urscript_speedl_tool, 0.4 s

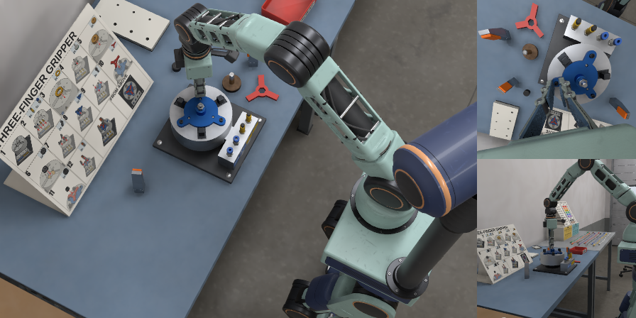R -79 1720 925, 0 100 0, 15 0 -99, 14. Base. Camera 1849, 1 92 39, 100 -1 0

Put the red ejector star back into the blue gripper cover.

speedl(in_tool([0.000, 0.000, -0.007, 0.00, 0.00, 0.00]), a=5)
rq_move(212)
set_base([0.000, 0.000, 0.000])
